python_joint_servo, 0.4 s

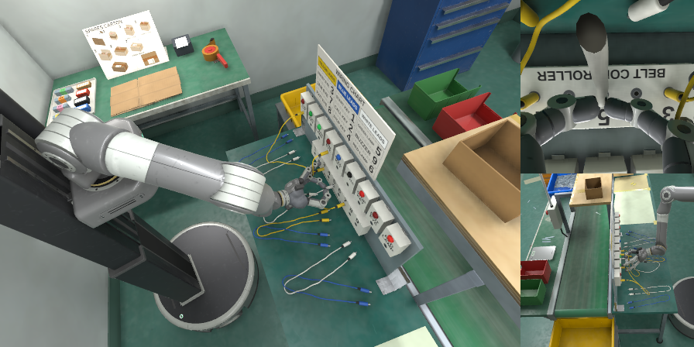R joints 47 97 20 95 -8 -85 -86, 665 -179 839, 95 -13 -28, 15 99 7, 4, tips 0 -20 160, 30 95 176, 0 7 162, -30 95 176. Torso joints 981. Base. Camera 287 -576 1781, 17 53 -83, 87 -48 -13
arm.servo_j([0.819, 1.687, 0.357, 1.666, -0.131, -1.477, -1.501])
arm.gripper.move(0.004)
arm.move_thumb(0.000, -0.020, 0.160)
arm.move_index(0.030, 0.095, 0.176)
arm.move_middle(0.000, 0.007, 0.162)
arm.move_ring(-0.030, 0.095, 0.176)
torso.move(0.981)
base.move(0.000, 0.000, 0.000)

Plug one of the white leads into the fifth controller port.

arm.servo_j([0.832, 1.763, 0.379, 1.583, -0.160, -1.563, -1.473])
arm.gripper.move(0.000)
arm.move_thumb(0.000, 0.002, 0.146)
arm.move_middle(0.000, -0.024, 0.137)
